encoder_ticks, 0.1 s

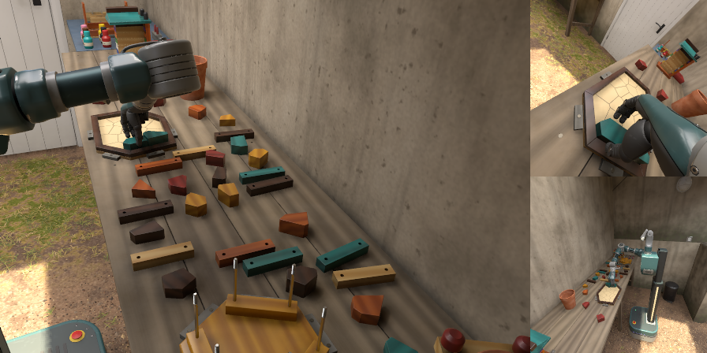R joints 101 14 -114 105 106 -30 -18, 397 165 48, 1 1 -100, -13 99 1, 45, tips 15 15 125, 24 75 125, 6 75 126, -10 42 57, -22 41 51. Torso joints 665. Base. Camera 165 -984 625, 43 73 -52, 88 -48 5
3194,2208,747,3244,3254,1708,1846,45,15,15,125,24,75,125,6,75,126,-10,42,57,-22,41,51,665,0,0,2048

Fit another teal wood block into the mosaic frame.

3211,2227,765,3259,3269,1688,1849,59,15,10,125,24,83,125,6,84,125,-10,40,64,-21,39,57,665,0,0,2048
